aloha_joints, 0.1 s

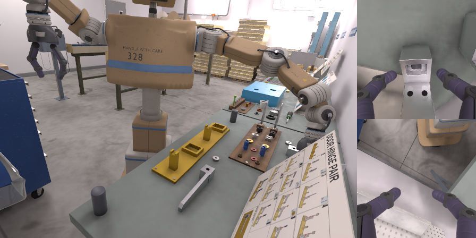R joints 142 36 -124 111 -75 37 74, 357 -290 1147, 0 0 -100, 12 99 0, 50, tips 0 -34 146, 0 33 147. L joints 79 58 -118 39 -38 31 -14, 451 620 863, 33 -9 -94, 24 97 -1, 64, tips 0 41 146, 0 -40 147. Torso joints 564. Base. Camera 988 130 1311, -91 3 -42, -1 100 8
[1.377, 1.005, -2.059, 0.685, -0.659, 0.534, -0.242, 0.51, 0.000, 0.041, 0.146, 0.000, -0.040, 0.147, 2.477, 0.624, -2.169, 1.934, -1.315, 0.643, 1.293, 0.39, 0.000, -0.034, 0.146, 0.000, 0.033, 0.147, 0.564, 0.000, 0.000, 0.000]

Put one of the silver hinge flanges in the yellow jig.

[1.351, 0.986, -2.055, 0.657, -0.638, 0.543, -0.234, 0.51, 0.000, 0.040, 0.146, 0.000, -0.040, 0.147, 2.477, 0.624, -2.169, 1.934, -1.315, 0.643, 1.293, 0.39, 0.000, -0.034, 0.146, 0.000, 0.033, 0.147, 0.564, 0.000, 0.000, 0.000]
